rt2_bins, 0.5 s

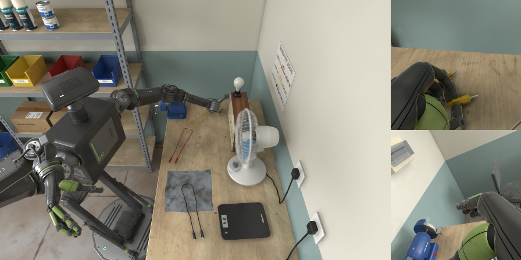R 344 -358 1375, 89 10 -45, 13 -99 5, 96, tips 15 -12 123, 21 106 124, 4 106 125, -13 107 122, -28 104 102. L 437 723 846, 33 35 -88, 73 -68 1, 0, tips 17 -35 105, 20 -57 108, 6 -44 67, -10 -40 60, -21 -40 55. Base. Camera 720 -561 1977, -24 66 -71, 95 32 -2

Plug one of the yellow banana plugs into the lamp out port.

0 128 128 128 128 128 128 0 128 128 128 128 128 128 128 128 128 128 128 128 128 128 128 129 128 140 128 128 128 255 128 131 129 127 127 129 128 127 125 127 127 126 128 127 126 128 128 128
